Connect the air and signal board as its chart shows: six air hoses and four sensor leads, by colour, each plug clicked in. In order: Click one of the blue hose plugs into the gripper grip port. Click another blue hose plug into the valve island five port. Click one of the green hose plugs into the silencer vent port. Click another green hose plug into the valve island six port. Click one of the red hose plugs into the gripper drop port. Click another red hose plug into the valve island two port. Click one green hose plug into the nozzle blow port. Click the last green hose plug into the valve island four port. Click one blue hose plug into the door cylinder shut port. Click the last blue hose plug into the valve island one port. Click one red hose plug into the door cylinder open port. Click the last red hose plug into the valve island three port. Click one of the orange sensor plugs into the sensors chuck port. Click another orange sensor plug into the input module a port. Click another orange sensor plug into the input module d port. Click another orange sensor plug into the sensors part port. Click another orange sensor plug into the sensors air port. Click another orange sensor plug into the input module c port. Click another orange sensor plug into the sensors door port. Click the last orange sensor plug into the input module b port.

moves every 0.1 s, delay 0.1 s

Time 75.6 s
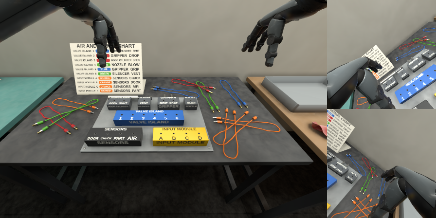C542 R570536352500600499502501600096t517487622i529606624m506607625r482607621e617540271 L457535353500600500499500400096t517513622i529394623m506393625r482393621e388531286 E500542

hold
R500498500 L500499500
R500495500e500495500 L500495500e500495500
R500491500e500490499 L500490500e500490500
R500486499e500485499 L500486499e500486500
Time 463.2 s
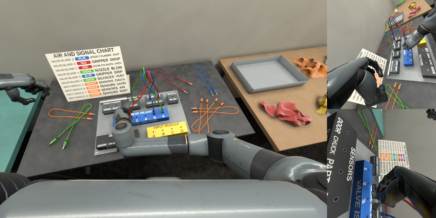C557 R452652336531577556418492557004t517536623i524554624m506559625r487552621e547609284 L376603329500600500435500424010t517472608i526435610m506456574r487460567e374528233 E500557

R486509499502497498500t504528487i499486494m500486493 L510499450
R492512501501499499500t504531485i499485493m500485492e490496502 L510500459
R496513501e494495505 L508500470
R498510501t503524490i499489495m500487493e497495505 L504500485
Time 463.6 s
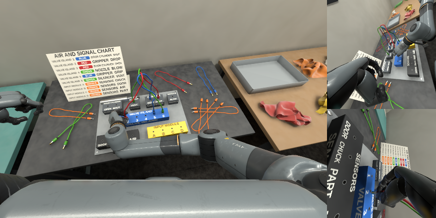C557 R446656337532574559416493554004t517536623i524553624m506559625r487552621e539608286 L380603310500600501435500424010t517472608i526435610m506456574r487460567e381530213 E500557

R499508500t503522491i499490496e499496504
Re500498503 L499501500
Rt504525489i499489495
Rt504528487i499488494m500486492 L500500500
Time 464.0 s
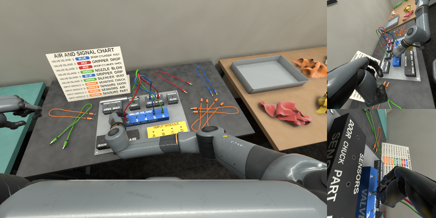C557 R445658337532574560416493554004t517536623i524553624m506559625r487552621e538606287 L380603307500600500435500424010t517472608i526435610m506456574r487460567e383530209 E500557

Rt505531485i499486493m500484492
Rt505532484i499485493
R501502501t505533483i499483492m500483491r500498500
Rt505533484i499483493m500482491 L500500500
hold
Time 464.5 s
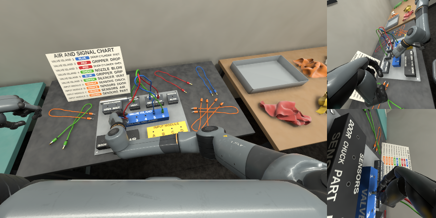C557 R445658337532574559416493554003t517536622i524553624m506559625r487551621e538606287 L380603307500600500435500424010t517472608i526435610m506456574r487460567e383530209 E500557

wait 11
Ri499484492m500481490
hold
hold
hold
hold
hold
hold
hold
hold
hold
R502502502499500501500
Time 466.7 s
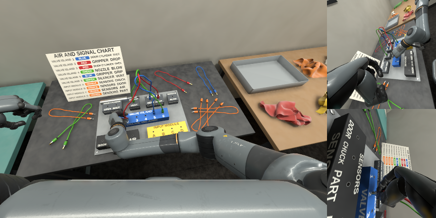C557 R445658337532574559416492554003t517536623i524552624m506559625r487550621e538606287 L380603307500600500435500424010t517472608i526435610m506456574r487460567e383530209 E500557

R502500504497499504500
R503499507494499506500i499485493m500481489
R503500507496499505500
R501502504498500502500t505527488i499489495m500482490
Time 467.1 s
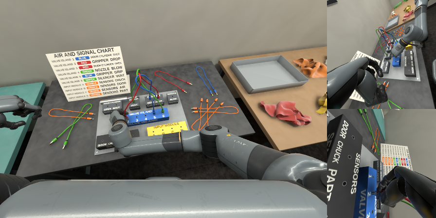C557 R446658338526579556416490554003t517536623i524552624m506559625r487550621e541606288 L380603307500600500435500424010t517472608i526435610m506456574r487460567e383530209 E500557

R500502503t504524490i499490496m500483491
R500503504t505528488i499489495m500482490
R500503504t505532485i499487494m500481489
R501503504t506533484i499486494
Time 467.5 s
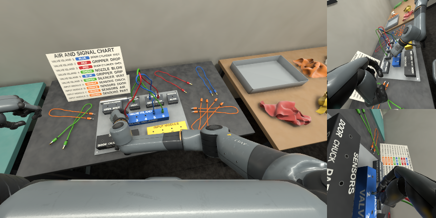C557 R446658340526579555416490554003t517536623i524552624m506559625r487550621e541606289 L380603307500600500435500424010t517472608i526435610m506456574r487460567e383530210 E500557

R501503505
R501504506m500480489
R500503503t505530486i499487494m500481489
R501504501t505531485 L500500500
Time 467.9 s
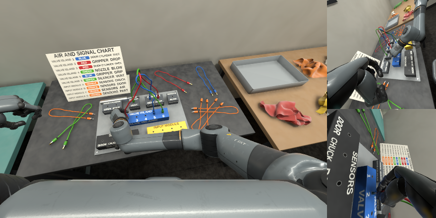C557 R446658340526580555416490554003t517536623i524552624m506559625r487550621e541606289 L380603307500600500435500424010t517472608i526435610m506456574r487460567e383530209 E500557

R501505501t505533484i499486493
R502505501m500480489
R502505502
hold
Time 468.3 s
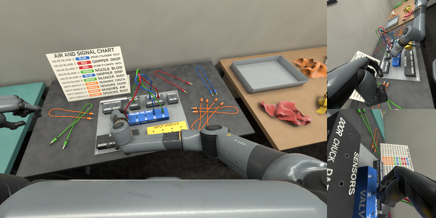C557 R446659340526580555416490554002t517536623i524552624m506559624r487550621e541606289 L380603307500600500435500424010t517472608i526435610m506456574r487460567e383530209 E500557

hold
Rt499509499i500498499m500490495r499507500
Rt503522492i500498498m500486492
Rr499507500
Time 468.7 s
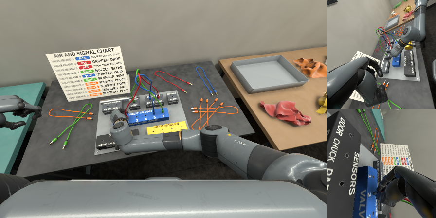C557 R445659340526579555416490554004t517535624i524552624m506559625r487553621e541606289 L380603307500600500435500424010t517472608i526435610m506456574r487460567e383530209 E500557

Rr499507499
Rt503521492r499508499
Rt503520493r499509500
Rr499511501
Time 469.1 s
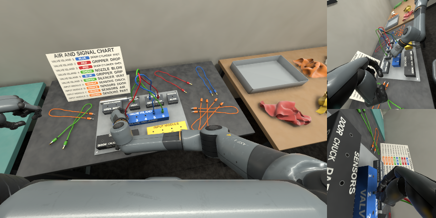C557 R446659340526579555416490554004t517536623i524553623m506559625r486562620e541606289 L380603307500600500435500424010t517472608i526435610m506456574r487460567e383530209 E500557

Ri500497498r499511501
hold
hold
R501505502
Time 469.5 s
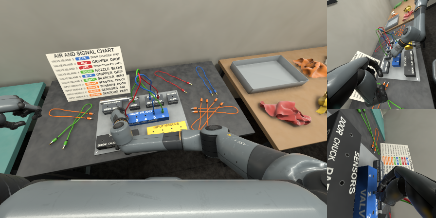C557 R446659340526579555416490554004t518536624i524554623m506559624r485574621e541606289 L380603307500600500435500424010t517472608i526435610m506456574r487460567e383530209 E500557

R501506502499500501500
R501507503495500500500
R501507505493501500500
R503507503497500504500
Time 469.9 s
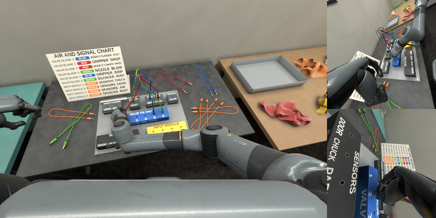C557 R446659340526582552416492554004t518536624i524554623m506559624r485574621e541606289 L380603307500600500435500424010t517472608i526435610m506456574r487460567e383530209 E500557

R505508500503498507500
R504510498507497504500
R502511497509499499500
R500512498507501494500
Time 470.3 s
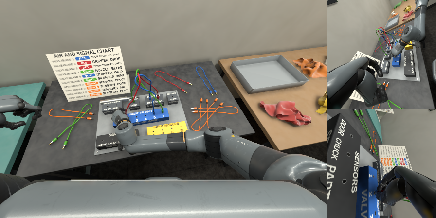C557 R446660340519580557416483551004t517537623i524555623m506561625r485574621e544607288 L380603307500600500435500424010t517472608i526435610m506456574r487460567e383530209 E500557

R498512500502503490500e482497498
R497512502496504491500e481492504
R499512504491504494500e487490509
R502509506489502500500r499507500e499490512
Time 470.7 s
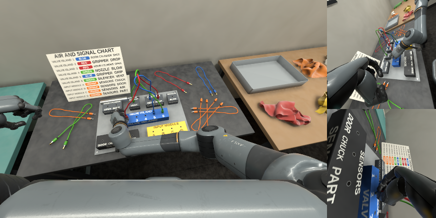C557 R445662340530576557417492555000t517540623i524552622m506561624r485574621e538606288 L380603307500600500435500424010t517472608i526435610m506456574r487460567e383530210 E500557

R505504506491500505500t502514495m500486493e511491513
R508505504496498509500t501516493m500489494e518497508
R509507502502497509500t501517494e519502502
R507508502504499502500m500488494 Le500503499
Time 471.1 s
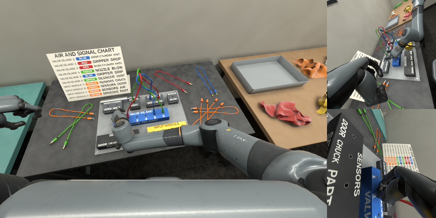C557 R446663340522583551416490554000t517541623i524552622m506558622r484581621e541603293 L380603307500600500435500424010t517472608i526435610m506456574r487460567e383530210 E500557

R504509502504502496500m500486493
R503508503503502495500
R504507503t502517494
R504501504t502518493m500487493
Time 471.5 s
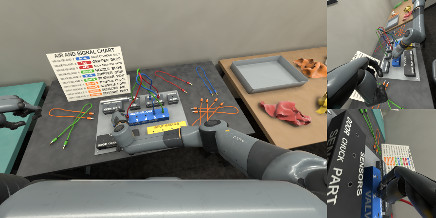C557 R445663339524580555416489553000t517542623i524552622m506558623r484581621e541603292 L380603307500600500435500424010t517472608i526435610m506456574r487460567e383531209 E500557

R504496504
R503495504
Rt501518492m500486492
hold
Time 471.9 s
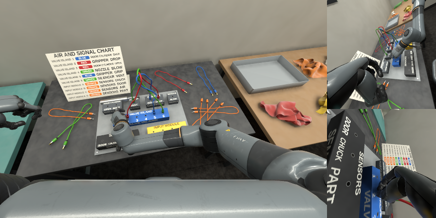C557 R446662339525580554416490553000t518542623i524553622m506559623r484581621e542603292 L380603307500600500435500424010t517472608i526435610m506456574r487460567e384531208 E500557

hold
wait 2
R502498502t500514494i500498499m500489494
R502499501t500505498i500499499m500496498
Rt500499500i500501500m500501500
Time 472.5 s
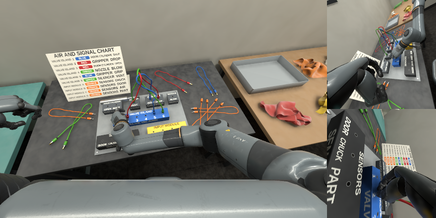C557 R446662339525580554416490554000t518542623i524554623m506559623r484581621e541603292 L380603307500600500435500424010t517472608i526435610m506456574r487460567e383531209 E500557

Rt500498500i500501500m500501500r500502500
R502498501t500497500i500502500m500501500r500503500
R501497501500501500500t500497500i500502500m500501499r500504500
R500494501499501499500t500492501i501506501m500505500r499506500
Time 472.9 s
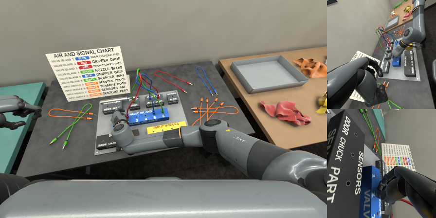C557 R446662339525580555416490554002t519540623i524556622m506562624r484583621e541603292 L380603307500600500435500424010t517472608i526435610m506456574r487460567e383531209 E500557

R499490500498500499500t499485500i501510501m500510500r499506500
R498487499497500499500t498485500i501508501m500510501r500503500
R499487500496501499500t499492500i501506501m500504501r500499500
R499488500t499498500m500499501r500497500 L500500499
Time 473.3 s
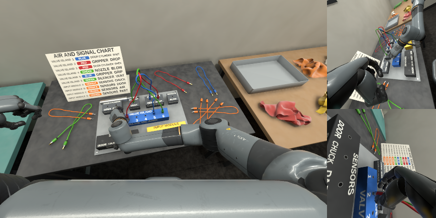C557 R445657339527582551416493555025t517526623i525565624m506571624r484589621e541602293 L380603307500600500435500424010t517472608i526435610m506456574r487460567e383531209 E500557

R499491499498501500500m500496501r500496500
Rr500496500
Rr500496500
Rr500496500
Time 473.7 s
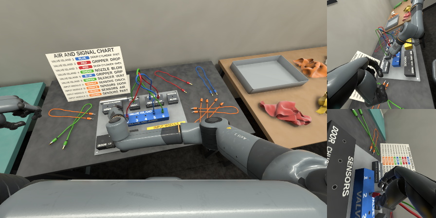C557 R445654339527583549417495556025t517526623i525567624m506568625r484584621e541601293 L380603306500600500435500424010t517472608i526435610m506456574r487460567e383531209 E500557

Rr500495500
Rr500495500
R501500501r500495500 L501500501
R502502502r500495500
R504507505500500499500r500495500
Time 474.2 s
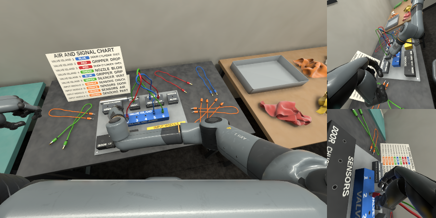C557 R445654339527583549417495556025t517526623i525567624m506568625r485578621e541601293 L380603307500600500435500424010t517472608i526435610m506456574r487460567e383531209 E500557

R505510506r500495500
R504509505r500496500e502498502
R503505503r500496500
Rr500496500
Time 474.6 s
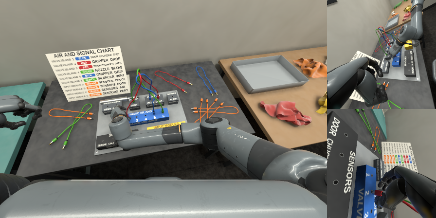C557 R447658341528583549417495556025t517526623i525567624m506568625r485572621e541601293 L380603307500600500435500424010t517472608i526435610m506456574r487460567e383531209 E500557

hold
R500500500r500498500
hold
Rt500504500i500497500m500494499r500495500 L500499500
hold
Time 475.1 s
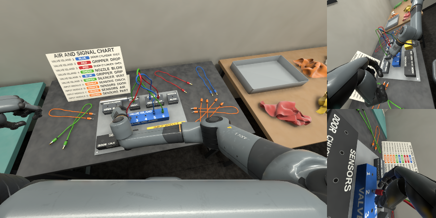C557 R447658341528583549417495556024t517526623i525567624m506568625r486568621e541601294 L380603307500600500435500424010t517472608i526435610m506456574r487460567e383531209 E500557

Rt500504500i500497500m500495500r500495500
Rt500504500i500497500m500496500r500495500
Rt500504500i500497500m500496500r500495500
Rt500504500i500497500m500495500r500495500
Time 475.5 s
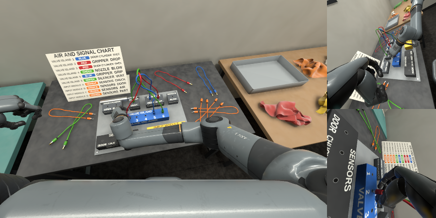C557 R447658341528583549417495556014t517531623i525563624m506561624r486561621e541601294 L380603307500600500435500424010t517472608i526435610m506456574r487460567e383531209 E500557

Rt500504500i500496500m500496500r500494500
Rt500499500m500501500r500494500
Ri500496501r501494500
Rt501508498i500497499m500497499r500498500
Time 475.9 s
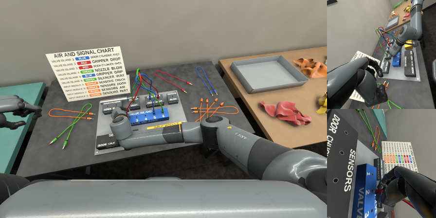C557 R447658341528583549417495556011t517532624i525560625m506559625r487555621e541601294 L380603307500600500435500424010t517472608i526435610m506456574r487460567e383531209 E500557

Rt502523492i499490496m500492497
Rt503525491i499489495m500491497
Rt503524490i499488494m500491496
Rt503525490i499486494m500490496
